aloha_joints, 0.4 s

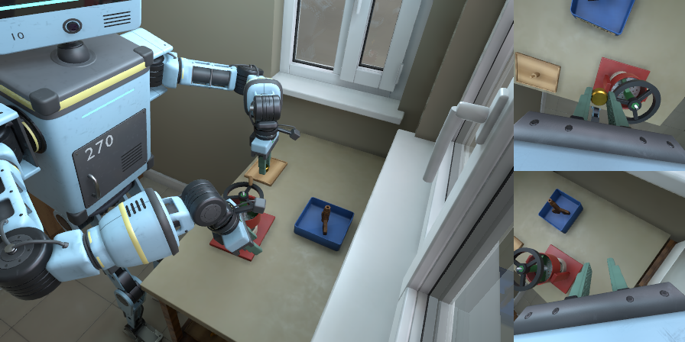R joints 93 29 -80 88 -103 64 13, 580 -63 237, 33 40 -86, 73 -69 -4, 30. L joints 85 44 -68 105 -101 102 63, 463 225 219, 1 0 -100, 11 -99 0, 27. Torso joints 496. Base. Camera 808 -501 877, -35 68 -64, 88 47 2
[1.477, 0.765, -1.182, 1.826, -1.761, 1.777, 1.101, 0.25, 1.628, 0.514, -1.397, 1.544, -1.793, 1.117, 0.225, 0.27, 0.496, 0.000, 0.000, 0.000]

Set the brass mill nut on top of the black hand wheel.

[1.624, 0.600, -1.313, 1.843, -1.671, 1.758, 1.302, 0.00, 1.625, 0.512, -1.398, 1.542, -1.793, 1.116, 0.224, 0.27, 0.496, 0.000, 0.000, 0.000]
